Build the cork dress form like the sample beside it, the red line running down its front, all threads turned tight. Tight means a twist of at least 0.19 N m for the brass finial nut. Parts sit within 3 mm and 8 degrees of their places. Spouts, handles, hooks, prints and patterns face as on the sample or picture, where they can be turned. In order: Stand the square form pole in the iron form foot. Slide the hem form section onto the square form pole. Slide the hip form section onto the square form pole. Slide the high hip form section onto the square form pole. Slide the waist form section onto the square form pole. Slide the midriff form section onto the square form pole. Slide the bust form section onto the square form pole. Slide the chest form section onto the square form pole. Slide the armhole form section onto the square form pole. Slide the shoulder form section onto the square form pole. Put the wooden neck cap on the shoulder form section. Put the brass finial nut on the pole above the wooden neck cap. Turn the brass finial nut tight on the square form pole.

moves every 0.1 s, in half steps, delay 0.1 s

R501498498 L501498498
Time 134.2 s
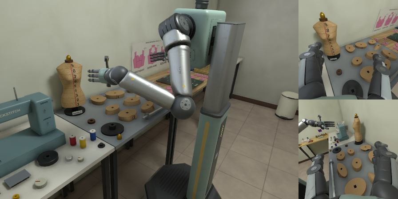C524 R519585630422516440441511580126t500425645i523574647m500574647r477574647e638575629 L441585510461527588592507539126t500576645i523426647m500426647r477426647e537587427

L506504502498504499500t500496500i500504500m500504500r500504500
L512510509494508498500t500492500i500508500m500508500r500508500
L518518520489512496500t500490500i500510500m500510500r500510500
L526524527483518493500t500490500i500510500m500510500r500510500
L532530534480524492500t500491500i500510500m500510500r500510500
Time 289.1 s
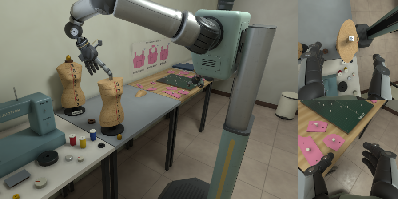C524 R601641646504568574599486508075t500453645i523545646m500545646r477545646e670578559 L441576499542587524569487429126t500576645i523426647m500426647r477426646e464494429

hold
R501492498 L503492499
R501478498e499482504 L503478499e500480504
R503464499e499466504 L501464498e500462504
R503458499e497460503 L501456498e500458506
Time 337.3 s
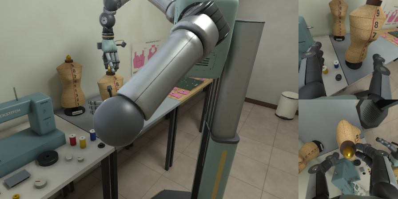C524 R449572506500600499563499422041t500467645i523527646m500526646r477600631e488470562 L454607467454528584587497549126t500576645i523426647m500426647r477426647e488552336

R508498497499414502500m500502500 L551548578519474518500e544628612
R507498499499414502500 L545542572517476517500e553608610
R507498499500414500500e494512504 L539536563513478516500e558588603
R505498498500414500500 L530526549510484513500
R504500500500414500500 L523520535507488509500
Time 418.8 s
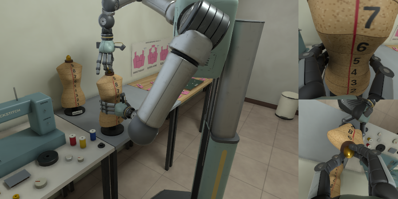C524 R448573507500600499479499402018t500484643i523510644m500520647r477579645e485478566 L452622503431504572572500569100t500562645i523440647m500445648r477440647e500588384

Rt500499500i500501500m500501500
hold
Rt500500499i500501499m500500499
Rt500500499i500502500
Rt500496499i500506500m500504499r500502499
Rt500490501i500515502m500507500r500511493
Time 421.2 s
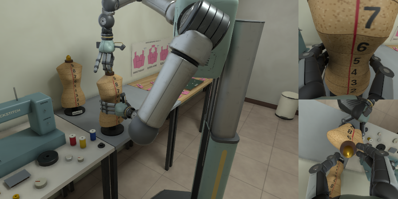C524 R448573507500600499478499402041t500470644i523528647m500528647r477603629e485478565 L452622504431504572572500569100t500562645i523440647m500445648r477440647e500588385

R503460499t500495501i500505500e514464493 Lt500501500i500500501m500500501r500500501
R504444506i500504500m500504500e526452495 Li500499500m500499500r500499500
R508440523t500498500e535462510
R516454556e549484534 Lt500499500i500499500m500499500r500499500
R524474585e564496551 L503498497t500500501
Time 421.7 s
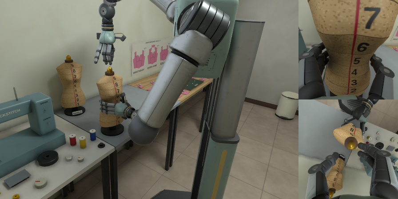C524 R449561511499600499479499402049t500466645i523533647m500533647r477603629e491470566 L452622503431503572572500570104t500565645i523438647m500443648r477439647e500588385

R525486589e566494546 L514496486t500504500i500495500m500495500r500495500
R522488580 L528494472t500508500i500491500m500490500r500492500
R518490559 L545494453t500510499i500491499m500488499r500492500
R512492539 L557492439502500501500i500494500m500489499r500493500
R506494517 L560490436t500504500i500497500e521498448
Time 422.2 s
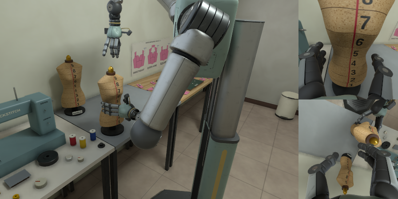C524 R454558532500600498479498402050t500466645i523533647m500533647r477603629e508470579 L459621496431504572572500570124t500574645i523429647m500431648r477429647e502588379

R503496503 L555490442t500501500e516494455
L544492455m500499500
L533494466
L517496483
hold
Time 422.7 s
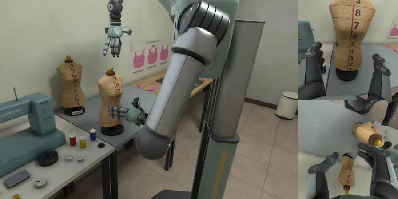C524 R455558533500600499479499402050t500466645i523533647m500533647r477603629e509471580 L471619484431503572572500570126t500575645i523426647m500426647r477426647e507587367

hold
L501498498
hold
hold
hold
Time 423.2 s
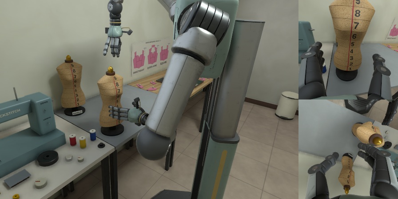C524 R455558533500600499479499402050t500466645i523533647m500533647r477603629e509471580 L471619484431503572572500570126t500576645i523426647m500426647r477426647e507587367

hold
hold
hold
hold
hold
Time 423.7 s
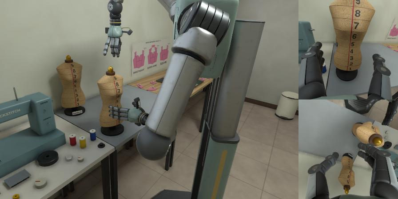C524 R455558533500600499479499402050t500466645i523533647m500533647r477603629e509471580 L471619484431503572572500570126t500576645i523426647m500426647r477426647e507587367

done
